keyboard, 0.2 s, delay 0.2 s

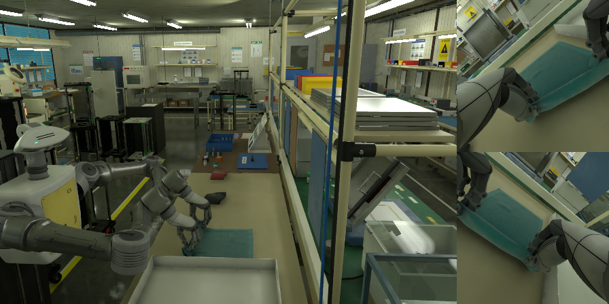R -160 709 1194, 5 100 -1, 99 -5 -12, 3, tips 17 40 134, 25 59 135, 6 59 136, -11 53 132. L -127 711 1368, 5 100 0, -99 5 13, 6, tips 16 -36 135, 25 -58 136, 6 -59 136, -11 -52 131. Base. Camera 1560, 0 27 96, 100 1 0

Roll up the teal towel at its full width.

R> d16 r3 s3 i1 j8 x3 thumb 0 -2 0 index 0 1 1 L> d13 r2 s3 i1 j8 x6 thumb 0 2 0 index 0 -2 1
